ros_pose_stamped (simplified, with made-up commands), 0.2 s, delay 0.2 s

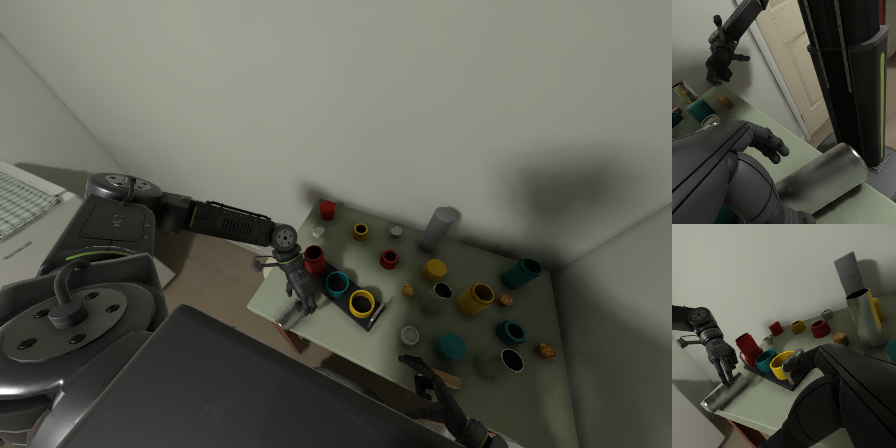R 198 -88 102, -17 92 -34, 98 18 0, 81, tips 13 -11 103, 20 89 104, 5 90 105, -8 34 55, -18 33 50. L 279 210 53, -25 8 -97, 32 95 0, 60, tips 12 -3 104, 20 -76 105, 5 -76 105, -8 -33 56, -18 -33 50. Base. Head 23 52. Camera 121 30 679, 57 24 -78, 39 -92 0
right_pose: {position: {x: 0.1976, y: -0.0879, z: 0.1024}, orientation: {x: -0.523, y: -0.630, z: -0.366, w: 0.442}}
right_gripper: {position: 0.0806}
right_thumb: {thumb_x: 0.0127, thumb_y: -0.0106, thumb_z: 0.1032}
right_index: {index_x: 0.0197, index_y: 0.0889, index_z: 0.1043}
right_middle: {middle_x: 0.0054, middle_y: 0.0896, middle_z: 0.1053}
right_ring: {ring_x: -0.0084, ring_y: 0.0340, ring_z: 0.0555}
right_little: {little_x: -0.0182, little_y: 0.0331, little_z: 0.0500}
left_pose: {position: {x: 0.2793, y: 0.2104, z: 0.0533}, orientation: {x: -0.160, y: -0.978, z: -0.021, w: 0.129}}
left_gripper: {position: 0.0602}
left_thumb: {thumb_x: 0.0123, thumb_y: -0.0028, thumb_z: 0.1042}
left_index: {index_x: 0.0198, index_y: -0.0755, index_z: 0.1051}
left_middle: {middle_x: 0.0055, middle_y: -0.0758, middle_z: 0.1050}
left_ring: {ring_x: -0.0082, ring_y: -0.0335, ring_z: 0.0555}
left_little: {little_x: -0.0184, little_y: -0.0325, little_z: 0.0502}
base: {forward: 0.0000, left: 0.0000, turn_left: 0.000}
head: {pan: 0.400, tilt: 0.900}

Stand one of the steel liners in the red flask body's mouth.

right_pose: {position: {x: 0.1978, y: -0.0879, z: 0.1023}, orientation: {x: -0.523, y: -0.630, z: -0.366, w: 0.442}}
right_thumb: {thumb_x: 0.0125, thumb_y: -0.0103, thumb_z: 0.1033}
right_index: {index_x: 0.0198, index_y: 0.0890, index_z: 0.1043}
right_middle: {middle_x: 0.0055, middle_y: 0.0896, middle_z: 0.1053}
right_little: {little_x: -0.0180, little_y: 0.0326, little_z: 0.0503}
left_pose: {position: {x: 0.2720, y: 0.2128, z: 0.0214}, orientation: {x: -0.160, y: -0.979, z: -0.021, w: 0.128}}
left_gripper: {position: 0.0446}
left_thumb: {thumb_x: 0.0124, thumb_y: -0.0118, thumb_z: 0.1042}
left_index: {index_x: 0.0198, index_y: -0.0662, index_z: 0.1051}
left_middle: {middle_x: 0.0055, middle_y: -0.0683, middle_z: 0.1050}
left_little: {little_x: -0.0174, little_y: -0.0328, little_z: 0.0505}
base: {forward: 0.0000, left: -0.0001, turn_left: 0.000}
